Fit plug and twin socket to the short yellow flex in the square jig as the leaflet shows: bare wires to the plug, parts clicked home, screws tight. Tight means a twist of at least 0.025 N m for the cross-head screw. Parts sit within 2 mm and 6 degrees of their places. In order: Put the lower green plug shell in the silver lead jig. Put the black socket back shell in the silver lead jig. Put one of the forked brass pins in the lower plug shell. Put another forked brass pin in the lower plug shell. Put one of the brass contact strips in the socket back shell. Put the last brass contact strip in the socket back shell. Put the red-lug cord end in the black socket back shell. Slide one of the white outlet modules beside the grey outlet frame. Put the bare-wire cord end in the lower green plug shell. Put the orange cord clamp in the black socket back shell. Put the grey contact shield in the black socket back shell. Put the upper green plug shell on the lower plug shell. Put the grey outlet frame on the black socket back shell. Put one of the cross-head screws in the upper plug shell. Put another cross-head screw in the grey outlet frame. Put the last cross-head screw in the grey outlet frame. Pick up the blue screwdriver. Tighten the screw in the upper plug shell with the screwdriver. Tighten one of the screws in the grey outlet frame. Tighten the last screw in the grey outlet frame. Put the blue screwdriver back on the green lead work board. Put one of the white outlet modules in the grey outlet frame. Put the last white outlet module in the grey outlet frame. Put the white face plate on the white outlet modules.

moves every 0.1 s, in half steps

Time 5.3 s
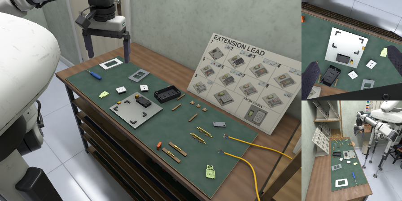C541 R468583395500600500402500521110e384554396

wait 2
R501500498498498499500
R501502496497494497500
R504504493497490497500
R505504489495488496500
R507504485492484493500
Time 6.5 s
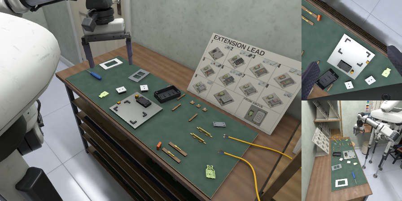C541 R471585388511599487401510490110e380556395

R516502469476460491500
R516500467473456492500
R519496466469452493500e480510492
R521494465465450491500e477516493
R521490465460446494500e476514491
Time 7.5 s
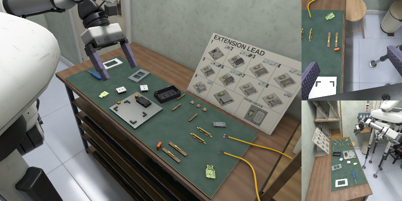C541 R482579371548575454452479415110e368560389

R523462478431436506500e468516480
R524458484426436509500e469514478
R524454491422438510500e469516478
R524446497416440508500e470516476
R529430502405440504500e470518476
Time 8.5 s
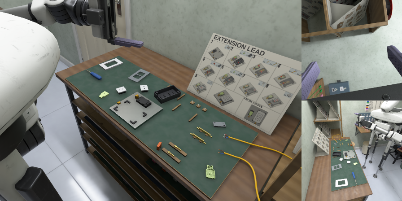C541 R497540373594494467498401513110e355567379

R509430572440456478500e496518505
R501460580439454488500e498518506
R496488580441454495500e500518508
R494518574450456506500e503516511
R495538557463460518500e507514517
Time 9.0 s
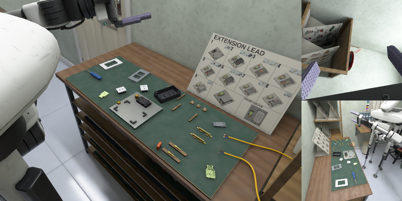C541 R497531393597479514475421556110e355571381

R497554537480464532500e515504519
R494562519492470541500e519498520
R485564516491472543500e518494518
R467560519478470537500e512494510
R450556527464462529500e508490502
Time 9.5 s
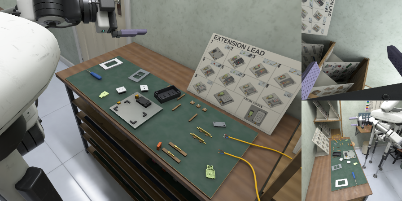C541 R494546400590514542483424562110e358571385

R438552533452454519500e502490499
R433554534442448512500e504486499
R438562531433446507500e511486505
R451568523425446506500e523480515
R465572510423446506500e533474523
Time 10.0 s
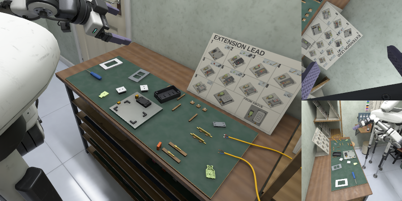C541 R479562407565551557459461582110e360569386

R477568499424448508500e538472526
R482560490430452510500e542472525
R484552485436454512500e543474524
R485544481443454514500e541476523
R486536479451456516500e542478521
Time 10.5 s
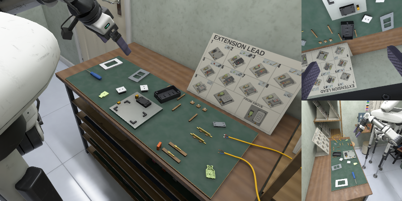C541 R474577404537586535427504568110e370563392

R484526476457460518500e538480518
R484520476463464518500e535482515
R486514477469468520500e532482512
R487510479473470519500e530486511
R487504481478474516500e526490510
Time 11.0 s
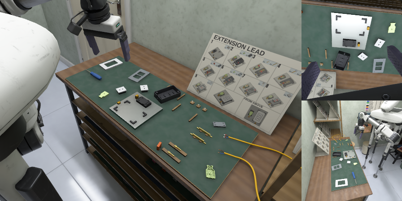C541 R471582399514598513408508539110e379558396

R488502484481478515500e520492508
R490500486485480514500e517490505
R493500489488484511500e515492505
R494500492491488510500e511494503
R495500494494492506500e508498502
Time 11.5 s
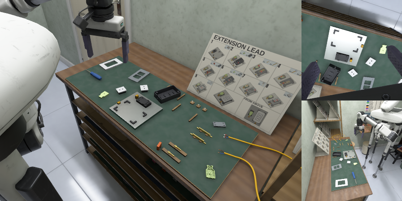C541 R468583395501600501403501523110e383556398

R497500495497496503500
hold
hold
hold
B503499496
B514494483
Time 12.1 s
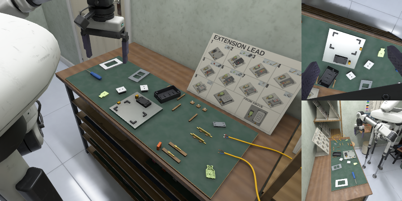C541 R468583395500600500402500521110e385556398

B528487467
R505504506499500502500 B539482454
B540482453
B532486462
R497496497 B517493480
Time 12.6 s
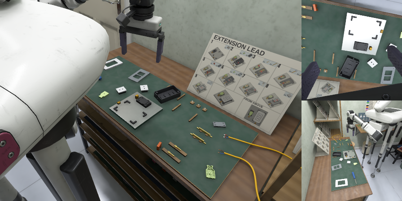C541 R497583400499600500406499534110e414556415

hold
hold
hold
hold
hold
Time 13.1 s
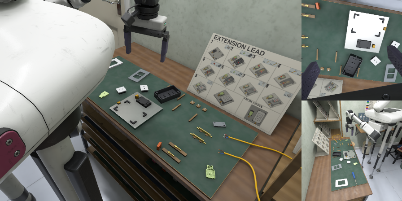C541 R498583400499600500406500535110e416556415

hold
R509510490500498500460
R521522479500498500460
R542542458500496500460
R557558442500494500460
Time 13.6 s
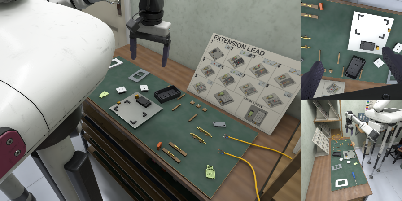C541 R503587396499600500406500534087e420555416

R569570431501492498460e582514527
R573576426501492498472e598522530
R575578425501492498500e612534530
R575576425501490498500e616530519
R578576423501490498500e625544515
